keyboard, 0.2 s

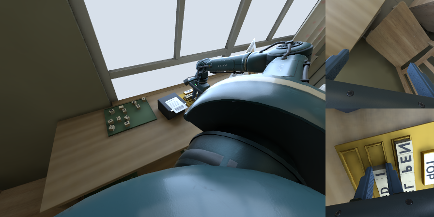R 200 479 564, -1 100 -1, -51 0 86, 23. L -507 242 124, 0 100 0, -65 0 -76, 110. Base. Head -50 45. Camera 1292, 0 71 71, 100 0 0

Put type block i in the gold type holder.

R> d1 f1 z15
